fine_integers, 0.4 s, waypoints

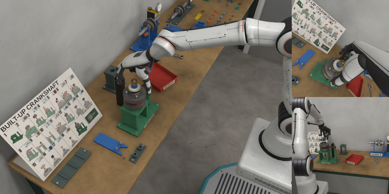R 710 113 251, 0 0 -100, 100 -1 0, 121, tips 22 -5 177, 34 136 178, 9 137 178, -14 57 94, -30 55 85. Base. Camera 234 864 1111, 33 -60 -73, -87 -49 0
70953,11272,25140,-22285,-22090,35,12054,2160,-543,17713,3374,13619,17823,868,13662,17791,-1373,5723,9352,-3037,5550,8473,0,0,0

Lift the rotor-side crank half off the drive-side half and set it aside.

71069,11231,20953,-22420,-22075,-53,10088,2173,314,17800,3370,13060,17855,866,13059,17792,-1430,5770,9177,-2971,5604,8335,4,0,0
